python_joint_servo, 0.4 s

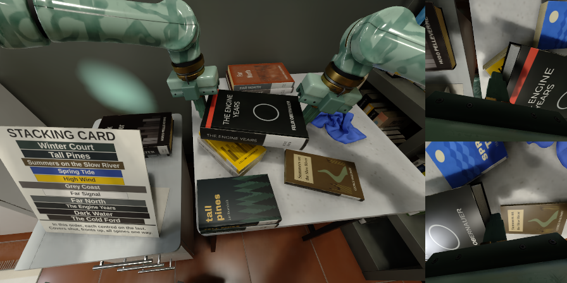R joints 106 41 -84 95 129 -105 87, 575 -170 864, 0 18 -98, 0 -98 -18, 0. L joints 126 27 -112 91 135 -80 81, 577 90 863, 1 -19 -98, 1 -98 19, 0. Torso joints 168. Base. Head 9 52. Camera 224 11 1191, 61 9 -78, 15 -99 0
right.servo_j([1.855, 0.709, -1.465, 1.652, 2.252, -1.835, 1.527])
right.gripper.move(0.000)
left.servo_j([2.191, 0.467, -1.950, 1.587, 2.354, -1.394, 1.406])
left.gripper.move(0.000)
torso.move(0.168)
base.move(0.000, 0.000, 0.000)
head.move(0.150, 0.900)

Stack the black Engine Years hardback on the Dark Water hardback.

right.servo_j([1.854, 0.704, -1.457, 1.661, 2.253, -1.816, 1.532])
left.servo_j([2.191, 0.459, -1.940, 1.588, 2.365, -1.382, 1.409])
base.move(-0.004, 0.017, 0.037)
